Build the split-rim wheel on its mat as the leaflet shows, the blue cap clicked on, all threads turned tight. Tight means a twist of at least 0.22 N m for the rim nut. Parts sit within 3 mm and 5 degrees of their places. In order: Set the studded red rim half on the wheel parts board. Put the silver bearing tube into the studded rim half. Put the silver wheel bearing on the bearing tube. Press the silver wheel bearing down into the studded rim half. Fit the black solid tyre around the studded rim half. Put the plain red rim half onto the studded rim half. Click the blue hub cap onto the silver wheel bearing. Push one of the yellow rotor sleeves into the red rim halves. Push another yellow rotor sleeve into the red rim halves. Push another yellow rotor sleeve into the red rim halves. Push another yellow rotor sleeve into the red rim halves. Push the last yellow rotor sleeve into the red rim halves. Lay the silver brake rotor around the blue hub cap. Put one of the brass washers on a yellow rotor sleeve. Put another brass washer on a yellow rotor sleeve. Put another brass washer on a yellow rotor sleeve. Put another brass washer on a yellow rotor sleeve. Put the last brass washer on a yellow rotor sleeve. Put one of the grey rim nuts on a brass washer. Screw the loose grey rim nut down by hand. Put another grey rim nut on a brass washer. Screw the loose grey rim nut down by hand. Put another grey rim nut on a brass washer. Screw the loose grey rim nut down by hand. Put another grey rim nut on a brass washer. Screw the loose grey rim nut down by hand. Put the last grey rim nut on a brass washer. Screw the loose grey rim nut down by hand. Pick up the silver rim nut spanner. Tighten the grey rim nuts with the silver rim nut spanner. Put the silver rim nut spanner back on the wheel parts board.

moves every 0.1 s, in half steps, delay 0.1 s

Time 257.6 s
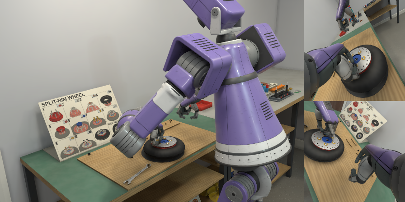C518 R539651616500600500404500527012t518527606i517566608m506543574r490540566e632578629 L501665579511599509469512406006t518469607i518438607m507456572r490460565e482618478

L500498500492390491500
L499500499489392491500
L499498499489390491500
L500500497489396491500
L500500497492428494500
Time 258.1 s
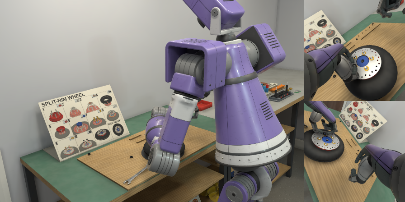C518 R539651616500600500404500527012t518527606i517566608m506543574r490540566e632579629 L501665579511599511561502421006t518469607i518438607m507457574r490460566e515635482

L501502499494468500500
hold
hold
L500500500500504500500t500498500i500502501
L501500501500512500500t500495500i501505501
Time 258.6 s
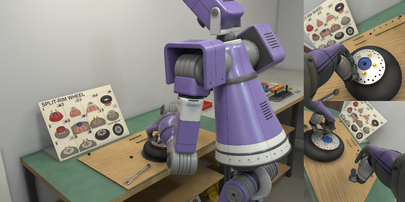C518 R539651616500600500404500527012t518527606i517566608m506543574r490540566e632579629 L501665579510599511578499437006t518469607i518438607m507457574r490460566e520636485

L500500500503526503500i501505500
L500500500504542504500i501506500
L499500501507568507500t500502499i500501499
L499502501508590509500t500498497i501504497m500500499r500500499
L499502501511600509500t500493495i501507495m500500497r500500497
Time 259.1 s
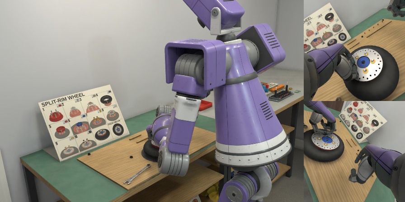C518 R540651616500600500404500527012t518527606i517566608m506543574r490540566e632579629 L501665579509599510546505412003t518467607i519442608m507456574r490460566e503631478

L500500500511602509500t500491495i501509495
L499500501511602509500m500500497r500500497
L499500501510602507500t501491495m500500497r500500497
L497500503510600507500m500500497e436450551
L497500503511602509500m500500497r500500497
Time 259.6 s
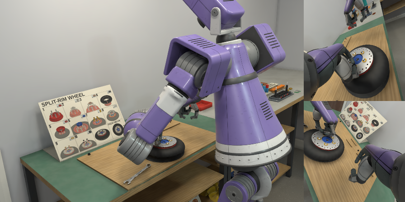C518 R540651616500600500404500527012t518527606i517566608m506543574r490540566e632578629 L501665579510599509458513410002t518466606i518442608m507456569r490460561e477614482

L497500503512604510500
L500500503511604509500m500500497r500499497
L500500503509602510500
L500500503509604510500t500491496m500500497r500499498
L501500501509606510500
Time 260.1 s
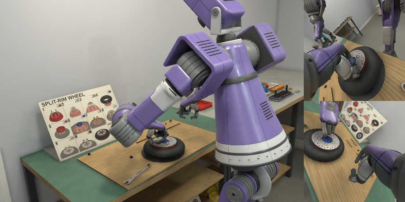C518 R540651616500600500404500527012t518527606i517566608m506543574r490540566e632578629 L502665579510599510402512482002t519466606i518442608m507456565r490459558e473610504

L501500501509604510500
L501500501509602510500i502509496m500499499r500499499
L501498501509598510500
L500498503505562506500
hold
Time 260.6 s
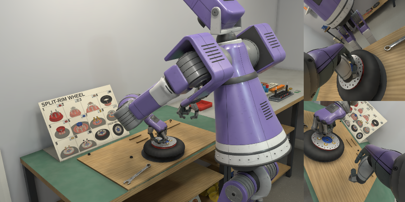C518 R540651616500600500404500527012t518527606i517566608m506543574r490540566e632578629 L502664579510599510424501565002t519466607i519443608m507455563r490458556e476605523

L500500503
hold
Lt500493496i501507497r500499500
L500500503500498500500t500498499i500502499r500499500
L500500503500488500500t500501500i500499500r500501500
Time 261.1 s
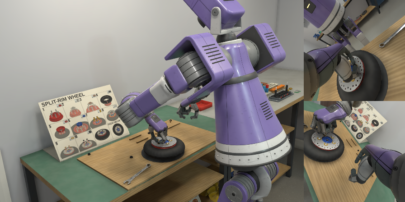C518 R540651616500600500404500527012t518527606i517566608m506543574r490540566e632578629 L502664579510599510426501568002t519466607i519442608m507455563r490457556e476605524

L500502503496454496500t500502500r500501500
L500502503492420491500t500503500i500498500e485516446
L497502500489404491500t500503500i500497500
L497500500491402490500
L499500501491400490500m500501503r500501502
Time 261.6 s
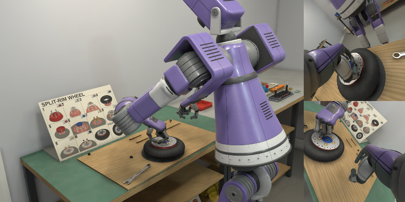C518 R539651616500600500404500527012t518527606i517566608m506543574r490540566e632578629 L502665580510599510401509508007t519469607i519439608m507455563r490458556e473609509

L499500499491406490500t499500500i499499500m500500506r500501505
L500498500496440493500m500500506r500501507
L500500500500478497500m499500506r500501506
Lm499501505r500501505
L500500500m500501504
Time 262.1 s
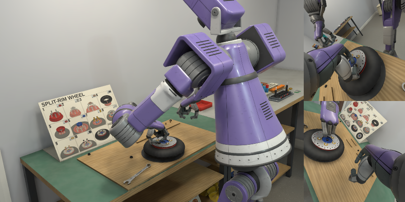C518 R540651616500600500404500527012t518527606i517566608m506543574r490540566e632578629 L501665580510599510408513463007t518469607i518438608m506456571r490460564e473612497

Lt500497500i500503500m500500503r500500502
L500500500500504500500t500495500i500505500
L500500500500510500500i500505500
L501500501503526503500i501505500
L503500500504544504500t500502499i500501499
